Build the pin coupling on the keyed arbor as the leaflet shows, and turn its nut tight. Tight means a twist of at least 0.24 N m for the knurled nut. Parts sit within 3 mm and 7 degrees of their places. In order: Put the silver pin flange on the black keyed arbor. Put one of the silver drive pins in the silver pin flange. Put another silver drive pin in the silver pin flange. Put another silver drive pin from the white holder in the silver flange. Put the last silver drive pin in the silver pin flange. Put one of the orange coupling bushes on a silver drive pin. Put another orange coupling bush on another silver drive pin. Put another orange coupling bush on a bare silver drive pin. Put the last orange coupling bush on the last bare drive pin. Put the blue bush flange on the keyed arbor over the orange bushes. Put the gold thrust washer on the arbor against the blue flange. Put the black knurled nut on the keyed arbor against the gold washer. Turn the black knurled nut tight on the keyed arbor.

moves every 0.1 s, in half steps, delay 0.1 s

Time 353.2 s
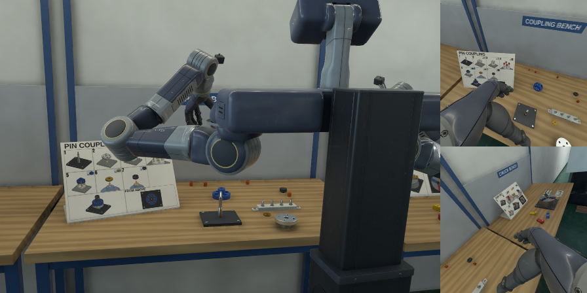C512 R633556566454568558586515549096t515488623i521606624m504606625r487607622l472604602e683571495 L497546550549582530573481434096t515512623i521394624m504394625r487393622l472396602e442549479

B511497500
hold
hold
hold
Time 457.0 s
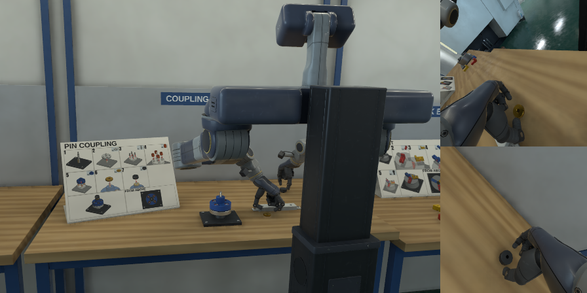C512 R581632659499600501460498592030t515516624i515578626m506543574r490540566l479539560e637573570 L553637587498600500404498528027t516482607i516424607m506456574r490460566l479461560e478573543

hold
hold
R497498496 L497498496
R495498495 L495498497
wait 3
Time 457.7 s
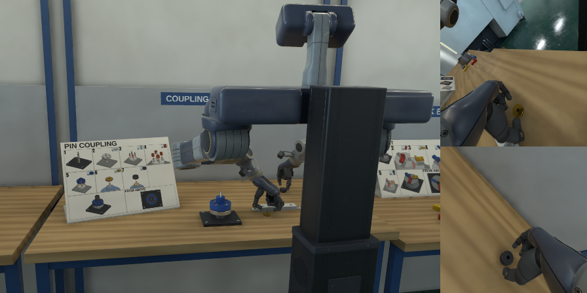C512 R580632659499600501460498592030t515516624i515578626m506543574r490540566l479539560e636573570 L553637587499600500404498528027t516482607i516424607m506456574r490460566l479461560e477573543

L498510498t501495500i501505500
L496520499e509504505
L498522498i500505500
L498518500500500502500i500505501
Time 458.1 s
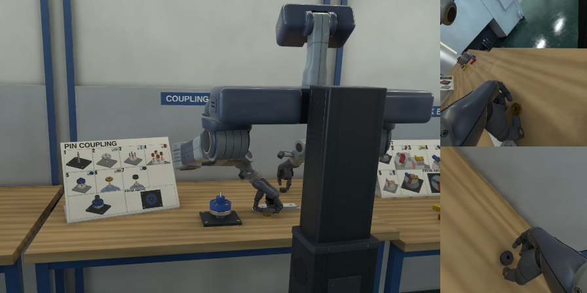C512 R580632659499600501460498592030t515516624i515578626m506543574r490540566l479539560e636573570 L552640587498600500404498528020t517478607i517429607m506456574r490460566l479461560e478574543

L498512498i500505501
Lt500498500i500502500
Lt500497500i500499500
Lt500496500
Lt500500499i500501500
